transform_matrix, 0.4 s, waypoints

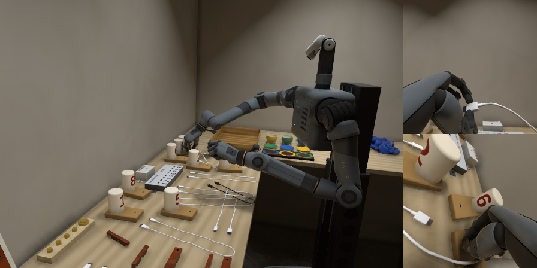R 624 -378 43, 5 -28 -96, 89 45 -8, 0, tips 17 42 123, 24 51 124, 6 55 125, -14 43 56. L 527 86 188, 64 -62 -45, -69 -19 -70, 3, tips 16 -32 107, 25 -58 109, 6 -45 63, -14 -43 56. Base. Camera 574 1329 607, 0 -97 -26, -100 0 3
right matrix: -0.452 0.890 0.051 0.624 0.848 0.447 -0.283 -0.378 -0.275 -0.085 -0.958 0.043; gripper: 0.000; thumb: 0.017 0.042 0.123; index: 0.024 0.051 0.124; middle: 0.006 0.055 0.125; ring: -0.014 0.043 0.056
left matrix: -0.348 -0.689 0.636 0.527 -0.757 -0.194 -0.624 0.086 0.553 -0.699 -0.453 0.188; gripper: 0.003; thumb: 0.016 -0.032 0.107; index: 0.025 -0.058 0.109; middle: 0.006 -0.045 0.063; ring: -0.014 -0.043 0.056
base: 0.000 0.000 0.000

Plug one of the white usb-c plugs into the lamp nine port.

right matrix: -0.454 0.890 0.034 0.625 0.851 0.445 -0.280 -0.378 -0.265 -0.098 -0.959 0.044; thumb: 0.018 0.046 0.122; index: 0.024 0.049 0.123; middle: 0.006 0.052 0.124; ring: -0.013 0.043 0.056
left matrix: -0.347 -0.690 0.635 0.528 -0.757 -0.193 -0.624 0.085 0.553 -0.697 -0.456 0.187; gripper: 0.000; thumb: 0.019 -0.040 0.104; index: 0.024 -0.048 0.102; ring: -0.013 -0.043 0.056
